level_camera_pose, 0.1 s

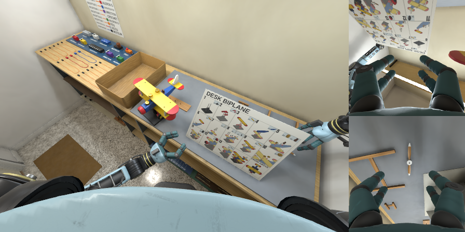R 599 562 233, -11 99 10, -70 0 -71, 88, tips 18 -53 131, 19 52 131, -19 52 131, -19 -52 131. L 14 517 207, 86 -16 49, -50 0 87, 50, tips 18 33 131, 19 -33 131, -19 -33 131, -19 33 131. Base. Head 5 57. Camera 693, -1 84 55, 100 1 0
R650640308489599510430500429088t500500500i500500500m500500500r500500500 L503629302586484549450500587050t500500500i500500500m500500500r500500500 B500500500 E500500

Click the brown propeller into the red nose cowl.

R647639310490599510430500429089r500499500 L500630303585483549450502587050 B499499500
